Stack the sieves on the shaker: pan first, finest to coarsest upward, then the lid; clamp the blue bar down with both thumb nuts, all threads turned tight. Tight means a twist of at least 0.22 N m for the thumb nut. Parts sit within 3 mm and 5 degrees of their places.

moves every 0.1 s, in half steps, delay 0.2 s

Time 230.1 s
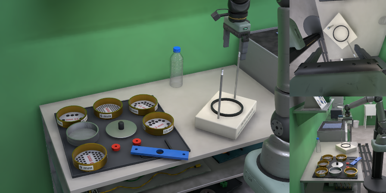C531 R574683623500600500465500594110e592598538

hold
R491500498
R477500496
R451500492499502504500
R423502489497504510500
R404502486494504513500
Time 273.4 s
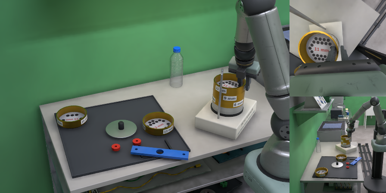C531 R588720622513597523585501447018e569604542

R496460499
R485452503e505492470
R458454509
R426468510
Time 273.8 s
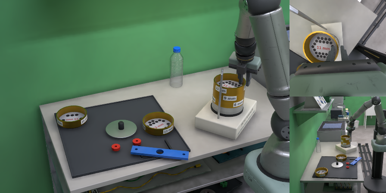C531 R587714622512597523585502447018e571602539

R400482512
R392490510
R391498507
R393508505500500500500
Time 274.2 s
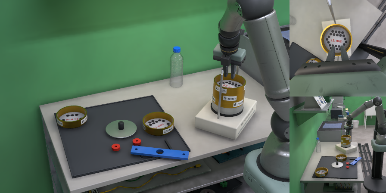C531 R569708624513597523585501447018e565603534

R394518504
R394526501
R397532501500500500500
R398538499
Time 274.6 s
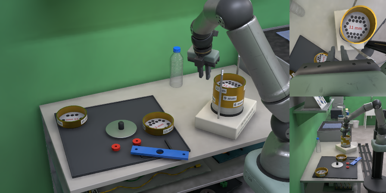C531 R546710625513596523585501447018e552609533

R401542499
R403544499
R403548499500500500500
R405550497
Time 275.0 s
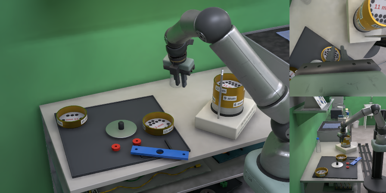C531 R523719625514596523585500447018e538619534

R406554499
R409556498
R419562499499500502500
R439566500
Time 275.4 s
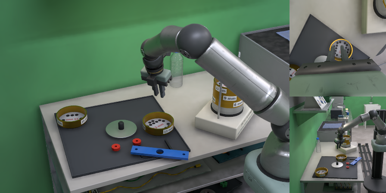C531 R502730625514596522585500447018e526632536

R463558500
R483540498
R494522500
R500510503
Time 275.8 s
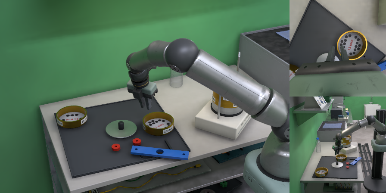C531 R491743624514597522585500447018e518644539

hold
hold
hold
hold
hold
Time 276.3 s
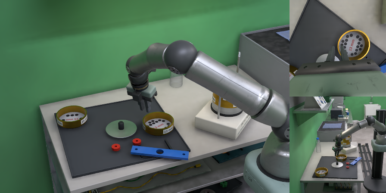C531 R491745625513597522585500447018e518646540

hold
R501514498
R500530497
R498538499
R498538499
R500532500
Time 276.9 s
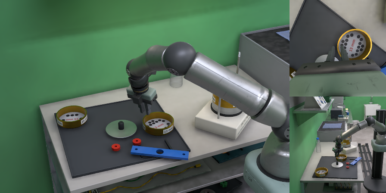C531 R491749624513597522585500447018e517647540

R500524500
R500514500
R500508500
hold
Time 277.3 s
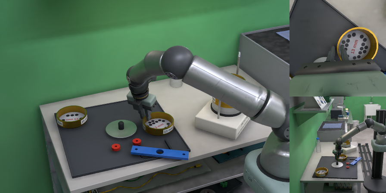C531 R491756624514597522585500447018e515651542

hold
R500498500500500500482
hold
hold
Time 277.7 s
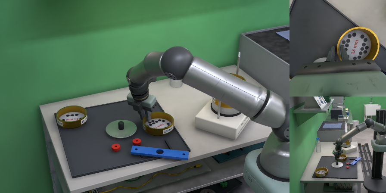C531 R491756624513597522585500447018e515652542

hold
hold
R500500500
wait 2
R498484499
R501462498
R516432506
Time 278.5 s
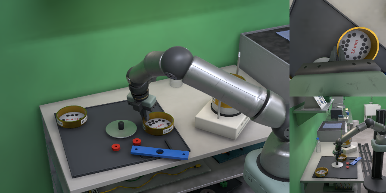C531 R491756624513597522585500447005e515652542

R534414513500500497500
R551408520e532446493
R560412522e534446497
R564414526e538446501
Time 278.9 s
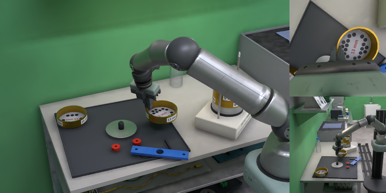C531 R495741626514597522585500447005e519643540

R567416526498500499500e541448504
R570420526
R573422526
R576426528
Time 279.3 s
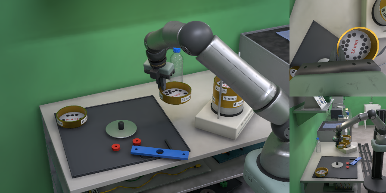C531 R510722632513597522585500447005e528631540

R583434526
R593450524
R600466522
R605484516
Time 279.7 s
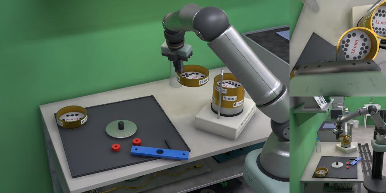C531 R527707638513597522585500447005e538621542

R605496506
R596502496
R581504488
R559504487
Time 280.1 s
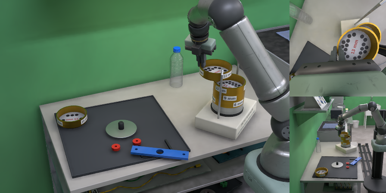C531 R550705641513597522585500447005e548614544

R535502490
R515500495
hold
hold
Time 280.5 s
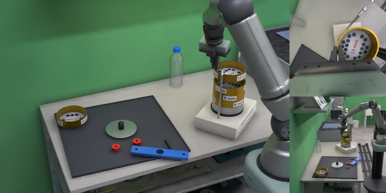C531 R561706638514597522585500447005e555610544

hold
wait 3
R500508500
R500518500
R501520498
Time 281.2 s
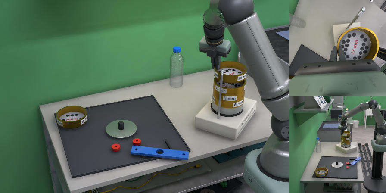C531 R561706638514597522585500447005e555610543

R503520500
R503518500
R500514500
R498508499
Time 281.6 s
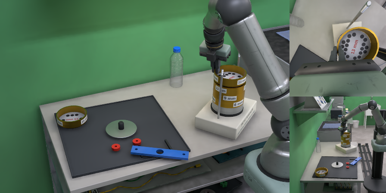C531 R562711638514597522585500447005e554611545

R500504500
R500502500500500500500
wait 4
R500504500500500500514
hold
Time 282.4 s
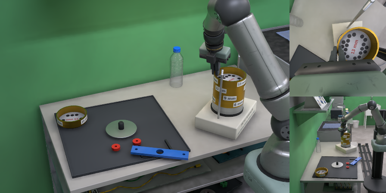C531 R562712638513597522585500447005e553612546

hold
hold
R501490498
R503476500
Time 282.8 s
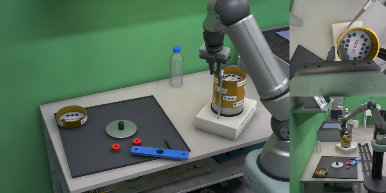C531 R562713638513597522585500447019e553612546

R497462500
R487456500
R463466497500498500500
R430486498501496498500
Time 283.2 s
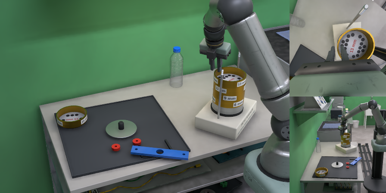C531 R561707638513597522585500447019e554611544

R405504497504492498500
R395514499505484497500
R397518501508480497500
R397524501508478497500
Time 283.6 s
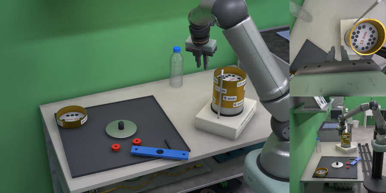C531 R545704638513596525588500452019e550612541

R395524499508476497500e453534491
R395526502507476498500
R395526499507478498500
R397526501508478499500
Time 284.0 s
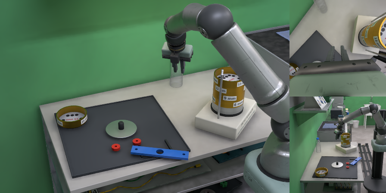C531 R522709638511594532595500467019e540619539

R395528499510476498500
R397528501510476498500
R397528501508478499500
R398528502509478502500
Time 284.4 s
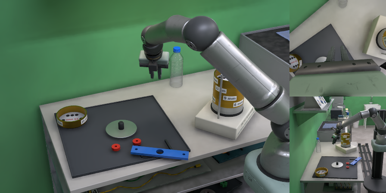C531 R499715638507592540599499484019e531627538

R398528502510476501500
R397528501510476501500
R395530499509478502500
R397532501509478502500
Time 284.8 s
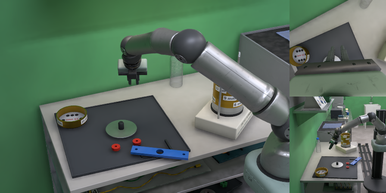C531 R476722638500589546600499502019e523637539

R397532501509476502500
R395534499509476502500
R399536500509478502500
R399540500509478502500
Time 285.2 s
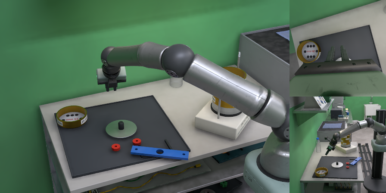C531 R453729638490586551598500519019e516650542

R408544500507482504500
R428550501506488502500
R452546501503492503500
R479538500
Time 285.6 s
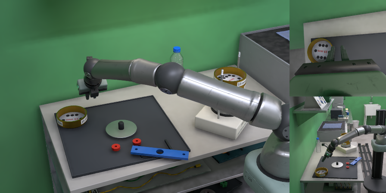C531 R432738638482583554595500533019e511668549

R494522500
hold
R502502501
hold
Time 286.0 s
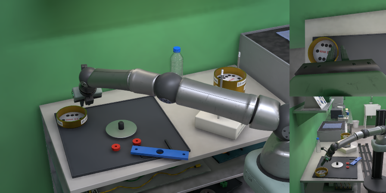C531 R428745638480582554594500535019e510679553

hold
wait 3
R500516500
R497532500
R497540500
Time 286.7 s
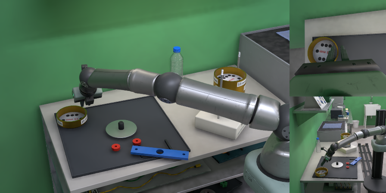C531 R428745638480582554594500535019e510679553

R497536500
R498530499
R498524499
R500514500
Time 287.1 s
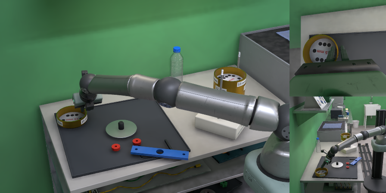C531 R427753638480582554594500535019e510684554

R500506500
R500502500
R498500499500500500481
R500500500
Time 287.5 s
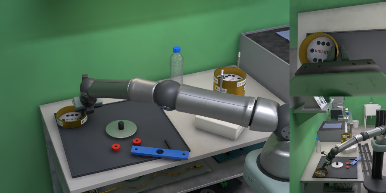C531 R427756638480582554594500535019e510687554

hold
hold
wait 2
R499484502
R502466501
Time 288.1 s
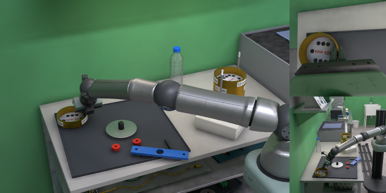C531 R427756638480582554594500535005e510687554

R526450501500500500500
R554446499
R578444498499502502500
R591450499499504502500e515392455
